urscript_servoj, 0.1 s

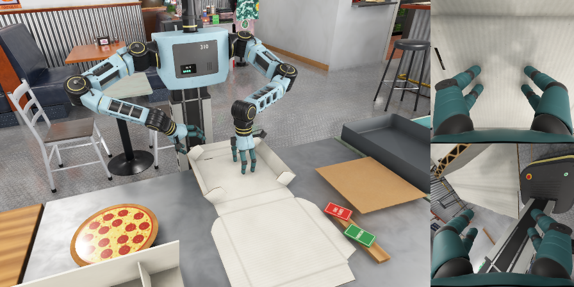R joints 55 67 -91 126 -78 48 -39, 266 -88 36, -26 65 -71, -26 -76 -60, 93, tips 18 -54 131, 19 55 131, -19 54 131, -19 -54 132. L joints 66 22 -83 84 -112 85 60, 478 58 17, 0 0 -100, 100 -4 0, 69, tips 19 43 131, 19 -43 131, -19 -42 131, -19 43 131. Torso joints 688. Base. Camera 1296 -306 622, -83 26 -50, 32 95 -5
servoj([0.9640, 1.1681, -1.5929, 2.2036, -1.3627, 0.8341, -0.6801]) # right
rq_move(44) # right
set_thumb([0.018, -0.054, 0.131]) # right
set_index([0.019, 0.055, 0.131]) # right
set_middle([-0.019, 0.054, 0.131]) # right
set_ring([-0.019, -0.054, 0.132]) # right
servoj([1.1531, 0.3872, -1.4562, 1.4725, -1.9495, 1.4841, 1.0428]) # left
rq_move(97) # left
set_thumb([0.019, 0.043, 0.131]) # left
set_index([0.019, -0.043, 0.131]) # left
set_middle([-0.019, -0.042, 0.131]) # left
set_ring([-0.019, 0.043, 0.131]) # left
set_torso([0.688])
set_base([0.000, 0.000, 0.0000])

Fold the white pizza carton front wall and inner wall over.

servoj([0.9986, 1.0575, -1.6311, 2.1769, -1.3807, 0.7823, -0.5982]) # right
rq_move(43) # right
set_middle([-0.019, 0.055, 0.132]) # right
servoj([1.1369, 0.3821, -1.4695, 1.4557, -1.9644, 1.4608, 1.0388]) # left
rq_move(131) # left
set_thumb([0.019, 0.039, 0.132]) # left
set_index([0.019, -0.039, 0.132]) # left
set_middle([-0.019, -0.040, 0.132]) # left
set_ring([-0.019, 0.040, 0.132]) # left
set_torso([0.687])
set_base([0.000, 0.000, 0.0002])
